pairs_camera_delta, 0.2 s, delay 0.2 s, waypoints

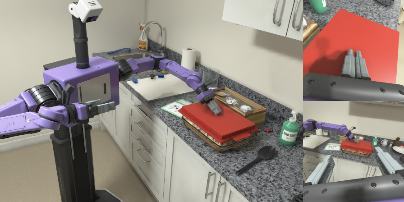R -176 14 1037, 76 -20 61, 64 8 -77, 94. L 346 54 1456, 55 81 -23, -71 30 -64, 5. Base. Camera 823, 3 -89 -45

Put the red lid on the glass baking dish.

R: position x=+1 y=+0 z=+0 | L: position x=-4 y=+5 z=+3 rotation rx=-0.1 ry=-0.4 rz=-0.4 grip=-5 | base forward=+0 left=+0 turn_left=+0.0
